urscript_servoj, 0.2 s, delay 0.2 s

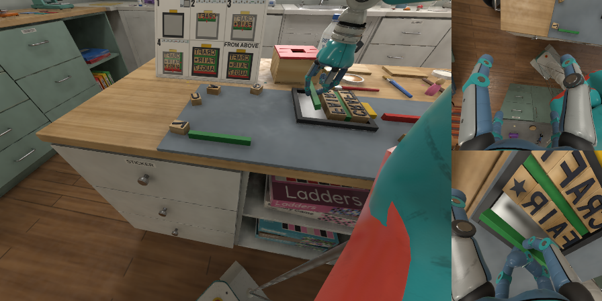R joints -16 75 5 106 -105 78 63, 299 -555 58, 6 4 -100, -60 80 -1, 68, tips 0 -98 105, 0 0 119, 0 -17 79, -22 0 127. L joints 131 24 -88 34 -55 115 -47, 488 63 540, -1 0 -100, 0 -100 0, 126, tips 0 73 123, 73 0 123, 0 -73 123, -73 0 123. Torso joints 440. Base. Head -42 45. Camera 137 -54 275, 53 -47 -71, -67 -74 0
servoj([-0.2789, 1.3095, 0.0804, 1.8560, -1.8358, 1.3646, 1.0990]) # right
rq_move(118) # right
set_thumb([0.000, -0.098, 0.105]) # right
set_index([0.000, 0.000, 0.119]) # right
set_middle([0.000, -0.017, 0.079]) # right
set_ring([-0.022, 0.000, 0.127]) # right
servoj([2.2802, 0.4146, -1.5387, 0.5959, -0.9584, 1.9989, -0.8246]) # left
rq_move(0) # left
set_thumb([0.000, 0.073, 0.123]) # left
set_index([0.073, 0.000, 0.123]) # left
set_middle([0.000, -0.073, 0.123]) # left
set_ring([-0.073, 0.000, 0.123]) # left
set_torso([0.440])
set_base([0.000, 0.000, 0.0000])
set_head([-0.7317, 0.7843])

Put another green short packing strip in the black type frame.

servoj([-0.2964, 1.2643, 0.0685, 1.8261, -1.8569, 1.3036, 1.0568]) # right
set_index([-0.012, 0.000, 0.110]) # right
set_ring([-0.008, 0.000, 0.122]) # right
servoj([2.2805, 0.4157, -1.5385, 0.5981, -0.9582, 1.9983, -0.8235]) # left
set_base([0.000, 0.000, -0.0001])
